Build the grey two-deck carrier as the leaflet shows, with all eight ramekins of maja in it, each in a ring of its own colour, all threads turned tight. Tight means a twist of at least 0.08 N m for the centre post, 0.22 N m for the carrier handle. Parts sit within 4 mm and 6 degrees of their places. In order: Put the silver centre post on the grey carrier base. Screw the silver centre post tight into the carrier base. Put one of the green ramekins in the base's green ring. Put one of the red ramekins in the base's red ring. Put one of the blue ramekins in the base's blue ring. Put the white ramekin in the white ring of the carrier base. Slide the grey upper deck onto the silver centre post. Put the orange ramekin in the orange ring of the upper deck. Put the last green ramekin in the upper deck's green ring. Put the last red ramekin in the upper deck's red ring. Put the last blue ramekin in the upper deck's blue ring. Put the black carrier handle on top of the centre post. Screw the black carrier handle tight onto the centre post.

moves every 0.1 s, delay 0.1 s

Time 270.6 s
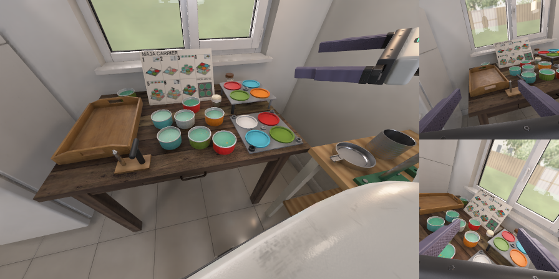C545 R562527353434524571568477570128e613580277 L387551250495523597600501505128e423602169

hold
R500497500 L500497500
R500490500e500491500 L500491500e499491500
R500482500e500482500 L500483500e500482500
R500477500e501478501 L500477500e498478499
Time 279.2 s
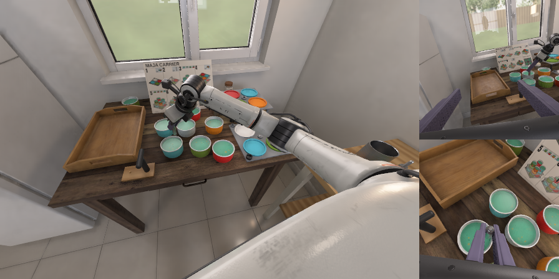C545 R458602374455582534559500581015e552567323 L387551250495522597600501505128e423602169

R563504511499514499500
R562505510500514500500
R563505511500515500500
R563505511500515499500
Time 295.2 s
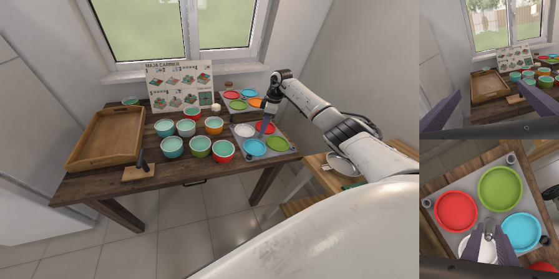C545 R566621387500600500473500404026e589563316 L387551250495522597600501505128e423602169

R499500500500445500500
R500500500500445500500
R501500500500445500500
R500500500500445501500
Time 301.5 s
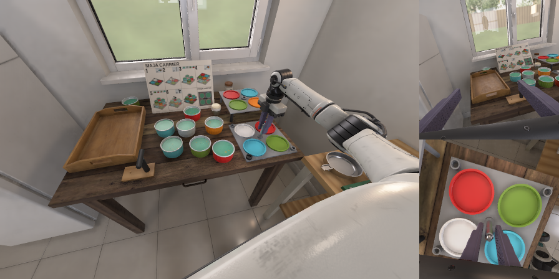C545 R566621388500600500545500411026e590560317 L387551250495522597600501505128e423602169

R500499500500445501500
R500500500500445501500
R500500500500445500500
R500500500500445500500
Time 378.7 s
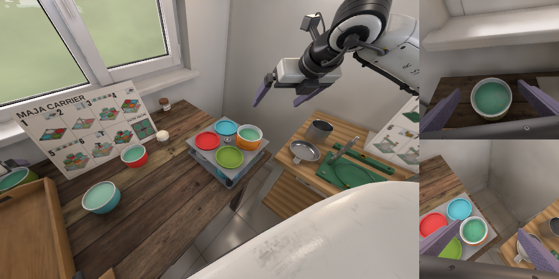C545 R553563357498585553600501502128e619534296 L305615318440563549563500577128e384579220

L493523508500501500500e504500514
L493521507e504499514
L494517505e502497512
L497509503e501497506
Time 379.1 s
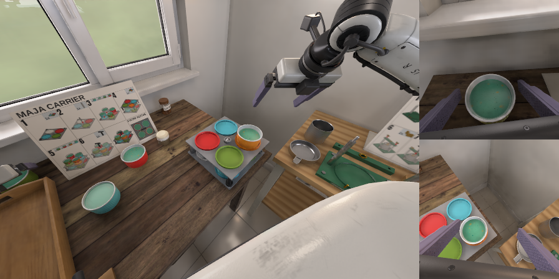C545 R553563357499585553600501502128e619534296 L302624321441563550564500577128e385577226

L499502501
hold
L500500499500500500463
hold
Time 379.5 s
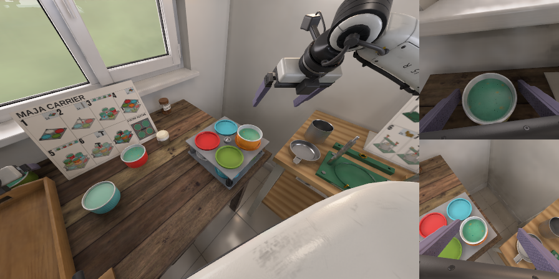C545 R553562357498585553600501502128e619534296 L301627322440563550564500577128e385577228

hold
hold
hold
hold
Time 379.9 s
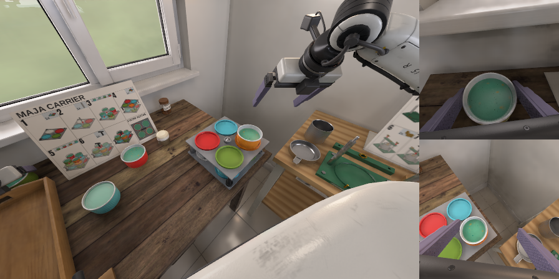C545 R553562357498585553600501502128e619534296 L301627322440563550564500577104e385577227

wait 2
L500489500
L500476500
L502459500
L508451499500502500500
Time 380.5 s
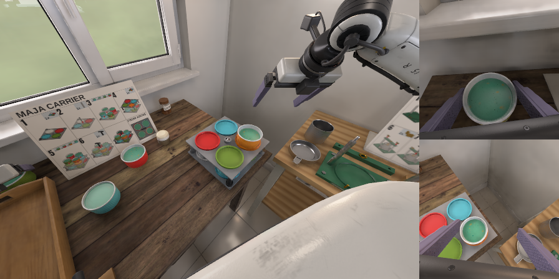C545 R553562357499585553600501502128e619534296 L301623321441564549564500577104e384576226

L516449497500505500500
L524451495501507501500
L534457494501509501500
L542464495500511500500
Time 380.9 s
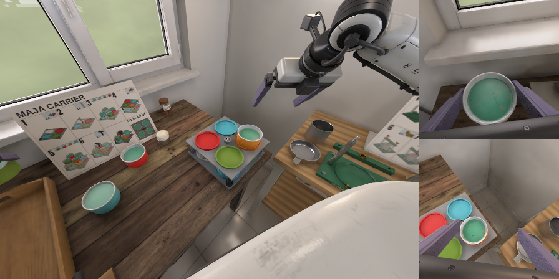C545 R553562357499585553600501502128e619534296 L308602320443563553569500573104e379572218

L549472496500513500500
L553478497500515500500
L555483498500515499500
L556487500500515499500
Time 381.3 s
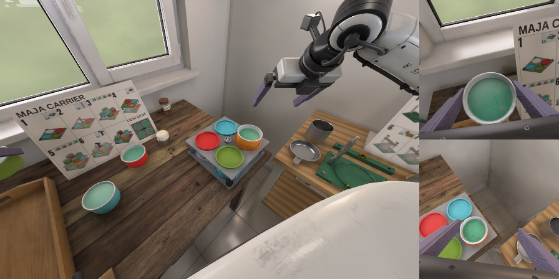C545 R553562357499585553600501502128e619534296 L329589318454563563581501558104e376570206

L557491502501515500500
L558493504501514500500
L559495505500514500500
L558497506500515500500
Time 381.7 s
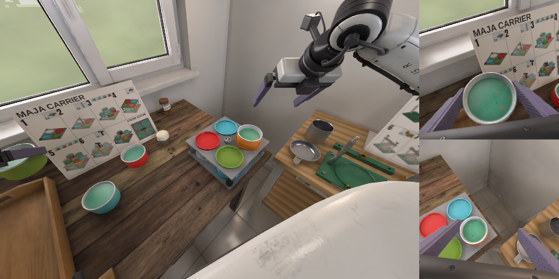C545 R553562357499585553600501502128e619534296 L354586319469563571592500540104e376570200

L558499506500515499500
L558499506501515499500
L559499507501515500500
L558500507500515500500
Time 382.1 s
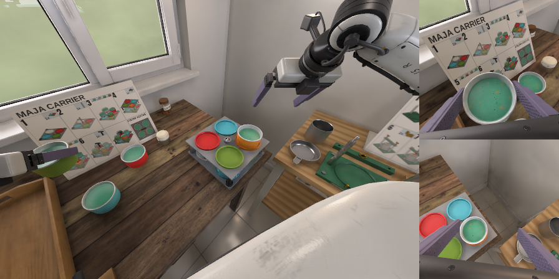C545 R553562357499585553600501502128e619534296 L379586321486563576598500518104e377572201

L557501507500514499500
L557502507500514499500
L557502507501515500500
L557502507500515500500
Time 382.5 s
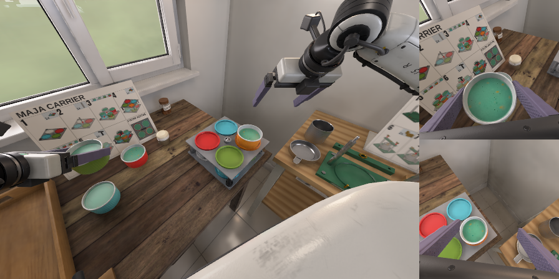C545 R553562357499585553600501502128e619534296 L405587325503563577600500496104e380576209

L557502507500514500500
L557502507500514500500
L556502507501514499500
L556502507500514499500
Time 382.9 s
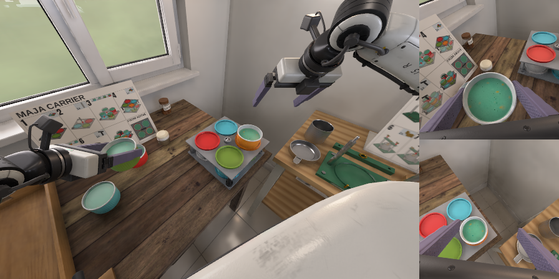C545 R553562357499585553600501502128e619534296 L431588328520564575597501474104e385580220

L556503507500515500500
L556503506500515500500
L556503506500514499500
L555503507501514500500
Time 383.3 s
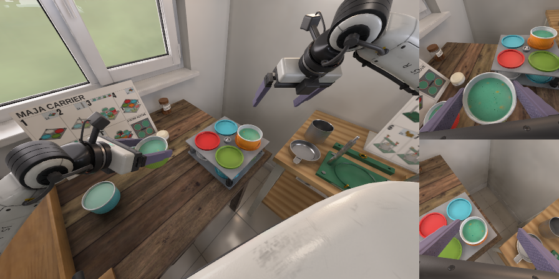C545 R553562357499585553600501502128e619534296 L456590331536564568588500453104e393583232

L555503507501514500500
L555503506500514499500
L555504506500514500500
L555504507500513500500
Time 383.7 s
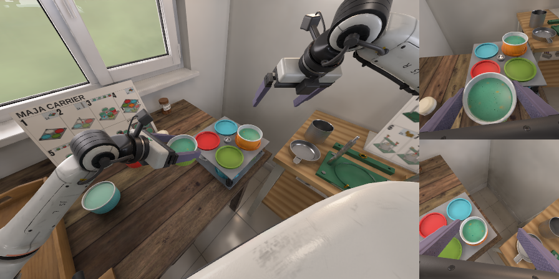C545 R553562357499585553600501502128e619534296 L481592335550563559576500435104e403584245

L554504507500511499500
L553505507500508499500
L549506506501506500500
L544507506501504500500
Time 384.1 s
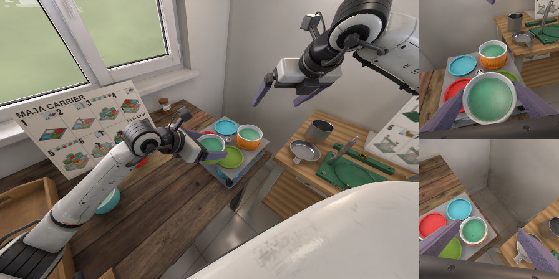C545 R553562357499585553600501502128e619534296 L505595338560563549564500423104e417583256

L533507505
L521507504e519503503
L509504501
hold
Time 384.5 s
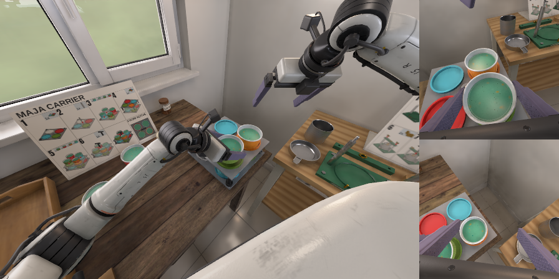C545 R553563357499585553600501502128e619534296 L521599341561563547560500420104e428583261

hold
hold
L500505502500501500500
L501510503
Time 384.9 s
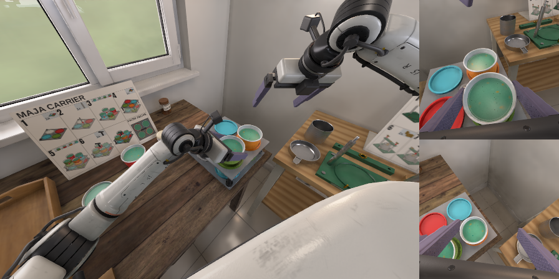C545 R553563357498585553600501502128e619534296 L521599341561563547561500421104e429583261

L501511502
L500508500
L499505499
L500503500500500499515
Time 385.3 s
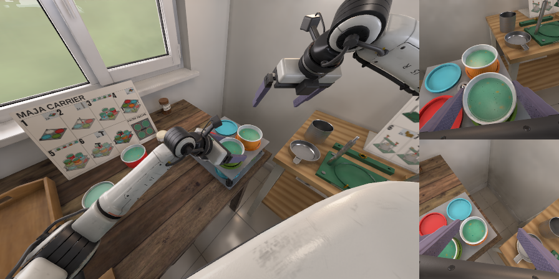C545 R553563357499585553600501502128e619534296 L522604342562563547560500420104e429584260

hold
hold
hold
hold
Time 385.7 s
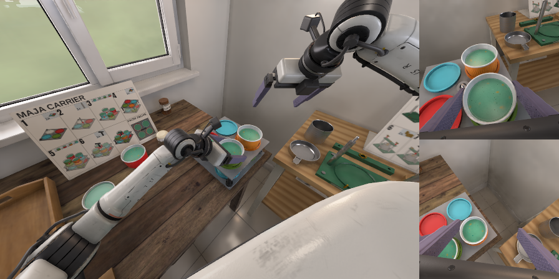C545 R553563357498585553600501502128e619534296 L522605342563563547560500420112e429585259

hold
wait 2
L500489500
L500476500
L500471500
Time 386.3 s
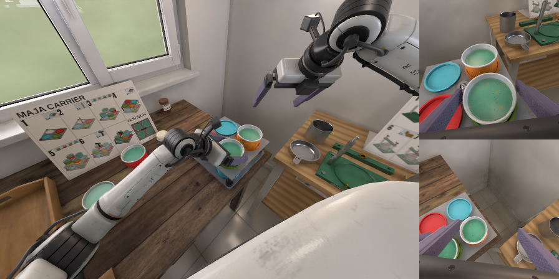C545 R553563357499585553600501502128e619534296 L521603342562563547560500420119e429584260

R498500500 L498472499
R488504500500499500500 L487479496499499501500
R476508499 L474485492499497500509
R461512498500496500500e479501526 L459489489499493500500e486501495
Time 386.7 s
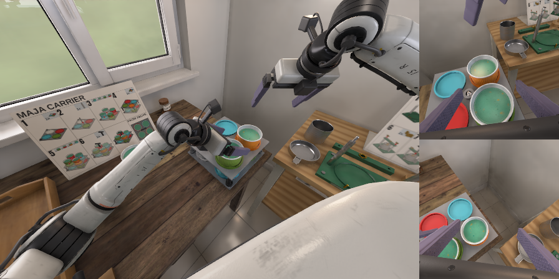C545 R551563357498585553600501502128e618534298 L519591341562563547561500420119e427579263

R449515499501493500500 L448492485498489500500e468507481
R443517499502490501500 L441494483497484499500e463506477
R440519497502488501500 L438495483495480500500e467504477
R440519497502487501500 L438496483494479501500e472503478
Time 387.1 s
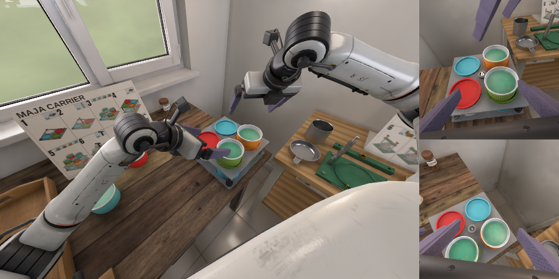C545 R530570356493584554599501512128e606536311 L497587335553564555573497432128e413582255

R440518498502487502500 L437496483495478501500
R439518498502486502500 L437496482495477500500
R439519497503486502500 L437497481494477500500
R439519497503486502500 L437497481494478501500
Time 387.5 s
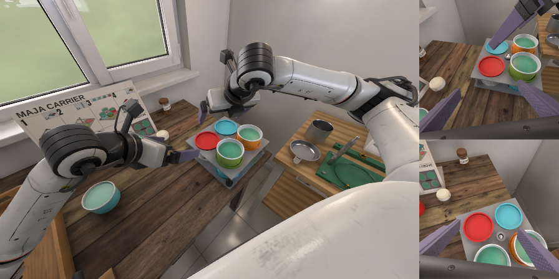C545 R503578355481582553595502532128e589541322 L470584326533569565592493460128e401583244

R440519498502486502500 L437497480494478501500
R440519498502486502500e463508509 L437497479494477501500
R439519497503486502500e461508507 L437497478494477501500e474484477
R440518497503486502500 L437498477495477501500e467472471
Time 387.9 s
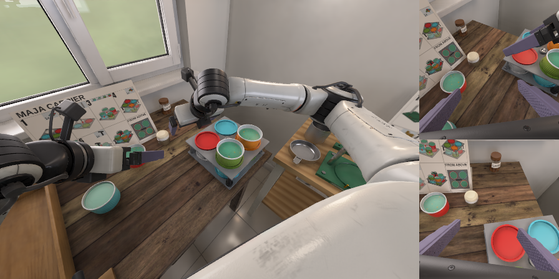C545 R475587354468580551586502551128e571546328 L442582317510574566599492494128e391580235

R440519497502486502500 L437497475495477501500e470472470
R440520498502486502500 L440497472494478500500e474472469
R441521498502487502500 L441498470494478500500e478474468
R441521497503487502500 L442498468495477501500e480472465
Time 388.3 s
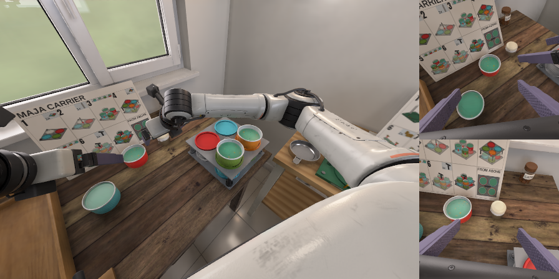C545 R448596352457578545573502568128e552551328 L414582306488579560595493529128e378568221

R442521497503487502500 L444498466495478501500e484472463
R447522498502489501500 L445499463495479500500
R454524499501493501500 L447499462495480500500
R468522500501496502500 L451499463496484501500
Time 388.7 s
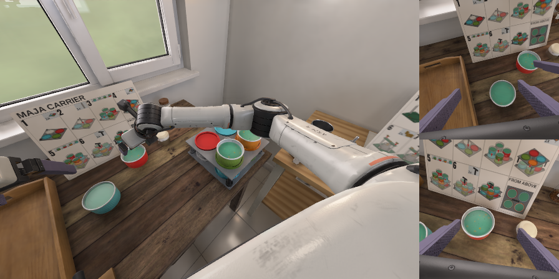C545 R423606350448576538560500580128e533555324 L389581290469583546580496560128e371557203

R482518501 L457498466497489501500
R493510501 L468498474498494500500
R499503501 L478499482
R501501501500500500500 L489500491
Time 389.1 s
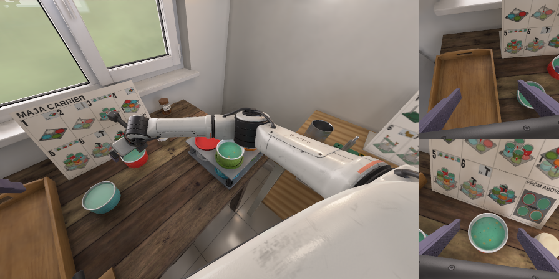C545 R413614350446575537557500582128e524558320 L370580276462585536568500573128e371545185

R501500501
hold
hold
R497508502 L500500500
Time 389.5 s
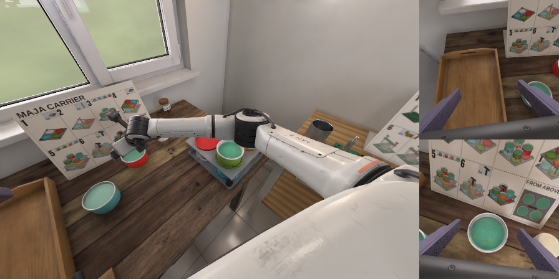C545 R413614350446575537557500582128e524558320 L367580273462585536568500574128e371541180

R494518504
R492524505
R492524506
R492521505
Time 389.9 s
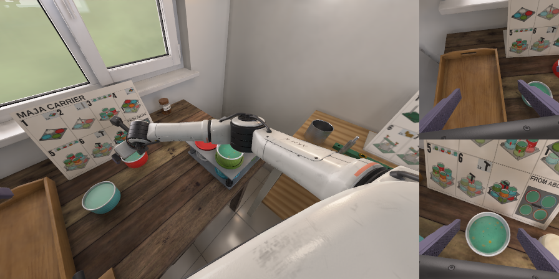C545 R411620351446575537557500582128e521561317 L367580273461585536568500574128e371541180

R494517504
R497510503
R499504501
hold
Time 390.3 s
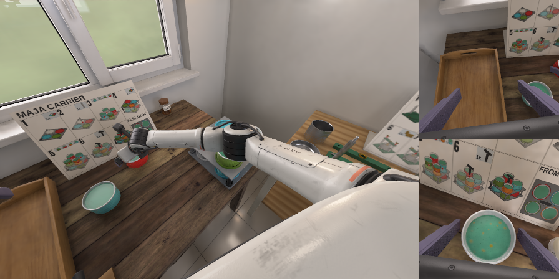C545 R408628353446575537557500582128e517564313 L367580273461585536568500574128e371541180

R500500500500500499463
hold
R500499500
hold
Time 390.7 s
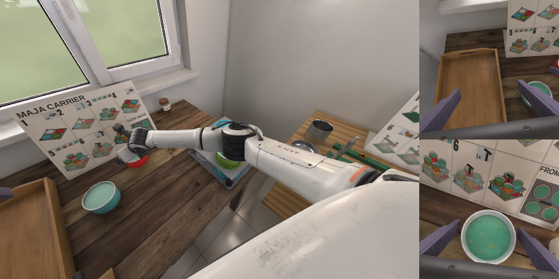C545 R408628353446576537557500582127e517564313 L367580273461585536568500574128e371541180

hold
hold
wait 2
R500489500
R501479500
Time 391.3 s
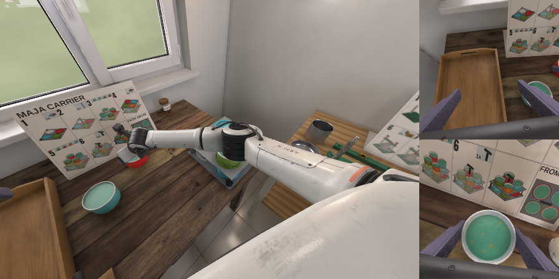C545 R408628353446576537557500582104e517564313 L367580273461585536568500574128e371541180

R506472501
R515471503500501501500
R528471505500504501500
R539471507500507500500
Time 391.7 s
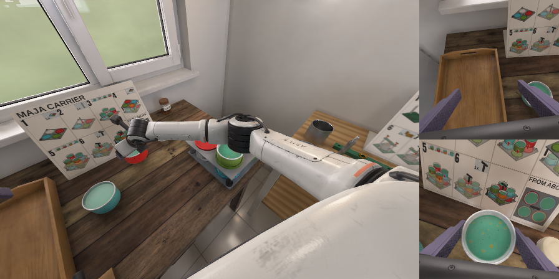C545 R411618354446576537557500582104e522560318 L367580273462585536568500574128e371541180

R545472508500508500500
R547474508500508500500
R549476509500509500500
R550478509500510500500e539489509
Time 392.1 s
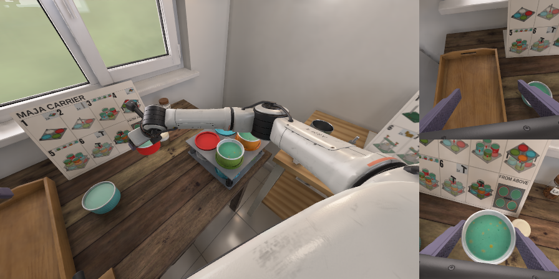C545 R430606357451575543566500575104e539556325 L367580273462585536568500573128e371541180

R551481508500509500500e539490506
R552484507500509500500e540492503
R553488507500509500500e541494500
R554492506500509500500e541495497
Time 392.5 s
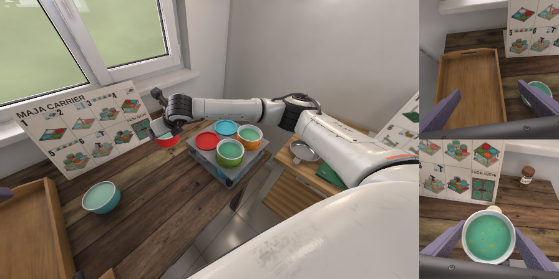C545 R453598361457575550576500565104e557552328 L367580273462585536568500573128e371541180

R555496506500510500500e542496494
R554499505500510500500
R551502504499508499500
R546505504500506499500
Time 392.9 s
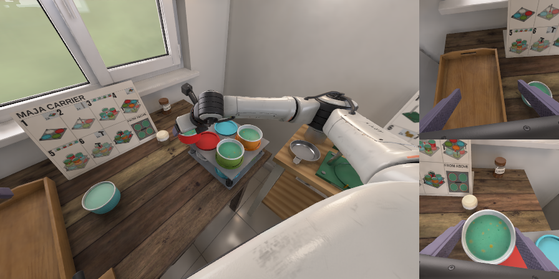C545 R477597363464575556585500553104e576551325 L367580273462585536568500573128e371541180

R534506503
R522506501500501500500
R511504500
hold
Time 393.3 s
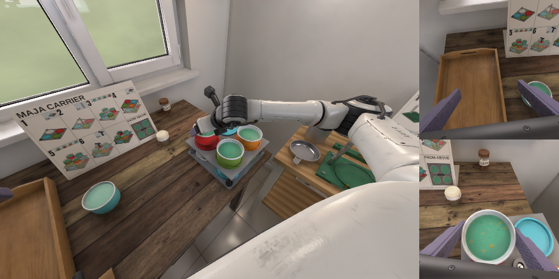C545 R492600364468575557587500549104e589551320 L367580273461585536568500574128e371541180

hold
R500498500500501500500
hold
hold
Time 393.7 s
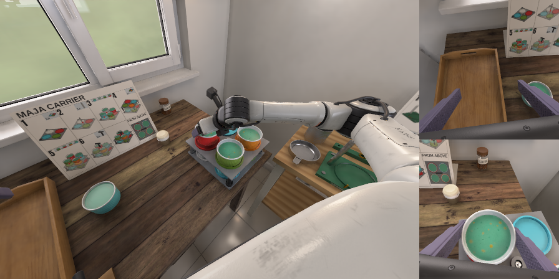C545 R493600364468576557588500548104e589551320 L367580273461585536568500574128e371541180

R500506499
R499512499501499500500
R499513499
R500509500
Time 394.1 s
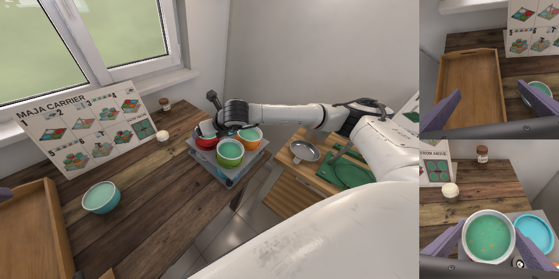C545 R493603364468575558587500549104e589552320 L367580273461585536568500574128e371541180

R501505500
R500503500499500500515
hold
R500501499500500500500
